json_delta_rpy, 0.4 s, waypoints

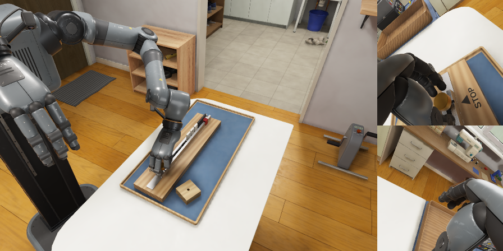R 503 -52 1236, 0 0 -100, 100 0 0, 96, tips 17 -13 122, 29 106 123, 6 107 125, -18 107 121. L 466 231 871, -1 1 -100, -32 95 1, 40, tips 17 -19 123, 26 -75 125, 6 -75 124, -13 -40 67. Base. Camera 908 -149 1541, -49 58 -65, 76 65 0

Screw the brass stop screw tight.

{"right": {"position": {"x": -0.1, "y": 0.0, "z": 0.1}, "rotation": {"roll": 0.0, "pitch": -0.1, "yaw": 0.0}}, "left": {"position": {"x": -0.3, "y": -2.7, "z": 0.3}, "rotation": {"roll": 0.1, "pitch": -0.3, "yaw": 40.6}, "grip": 0.41, "thumb": {"thumb_x": 0.1, "thumb_y": -0.1, "thumb_z": 0.0}, "index": {"index_x": 0.4, "index_y": -0.2, "index_z": 0.0}, "middle": {"middle_x": 0.0, "middle_y": 0.6, "middle_z": -0.1}, "ring": {"ring_x": -0.1, "ring_y": -0.3, "ring_z": -0.2}}}
